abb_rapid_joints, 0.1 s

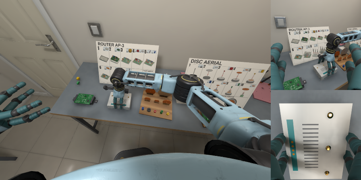R joints 66 8 -86 76 -113 79 -99, 466 46 888, 2 10 -99, 97 -23 0, 102, tips 19 -58 132, 19 59 132, -19 59 132, -19 -59 132. L joints -28 16 59 140 -64 77 -134, 339 303 1181, 71 -70 -7, -70 -71 7, 112, tips 19 66 131, 19 -66 131, -19 -66 131, -19 66 131. Torso joints 768. Base. Camera 124 -9 1458, 57 -8 -81, -14 -99 0
T_ROB_R: MoveAbsJ [65.7,8.2,-85.5,76.1,-112.6,79.0,-98.9], vmax, fine, tool0;
T_ROB_R: g_MoveTo 101.7;
T_ROB_R: Set_thumb [18.7,-58.5,132.0];
T_ROB_R: Set_index [18.6,59.4,132.1];
T_ROB_R: Set_middle [-18.6,59.5,131.8];
T_ROB_R: Set_ring [-18.6,-59.1,131.9];
T_ROB_L: MoveAbsJ [-27.5,15.7,59.2,139.7,-64.0,77.3,-134.5], vmax, fine, tool0;
T_ROB_L: g_MoveTo 111.7;
T_ROB_L: Set_thumb [18.6,66.1,131.0];
T_ROB_L: Set_index [18.6,-66.1,131.0];
T_ROB_L: Set_middle [-18.6,-66.1,131.0];
T_ROB_L: Set_ring [-18.6,66.1,131.0];
Set_torso [768.2];
Set_base [0.0,0.0,0.0];

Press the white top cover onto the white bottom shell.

T_ROB_R: MoveAbsJ [65.1,7.8,-86.0,75.0,-113.0,78.1,-99.4], vmax, fine, tool0;
T_ROB_R: g_MoveTo 87.0;
T_ROB_R: Set_thumb [18.7,-25.4,134.0];
T_ROB_R: Set_index [18.6,7.5,129.2];
T_ROB_R: Set_middle [-18.6,5.6,128.7];
T_ROB_R: Set_ring [-18.6,-6.4,128.7];
T_ROB_L: MoveAbsJ [-27.4,15.8,59.0,139.6,-64.2,77.2,-134.5], vmax, fine, tool0;
